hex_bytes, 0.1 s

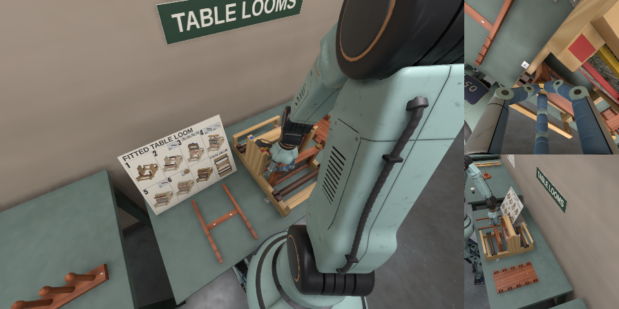R 178 591 363, -1 100 0, 76 0 65, 10, tips 0 -12 145, 13 5 145, -11 8 145. Base. Head -31 54. Camera 779, 0 81 59, 100 0 0

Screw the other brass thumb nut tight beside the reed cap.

800800800800800800EE28008B77847207767358E5773732800800800800800
